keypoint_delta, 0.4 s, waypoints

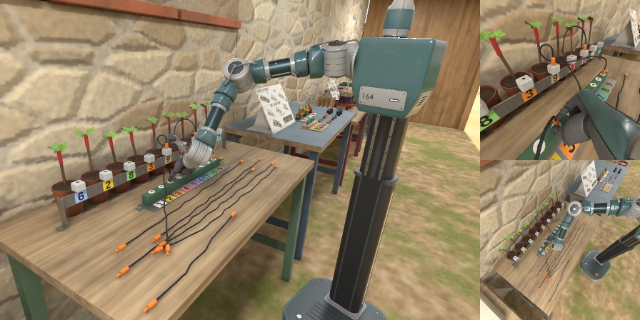R -239 491 1027, -60 80 4, 7 0 100, 2, tips 15 35 125, 16 60 127, 7 45 63, -10 43 56, -22 41 51. Base. Camera 558, 2 37 93, 100 -6 0

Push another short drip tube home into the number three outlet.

R466472503562534490563533503t500493500i499507499m500498503r500500503l500500502 B500500500
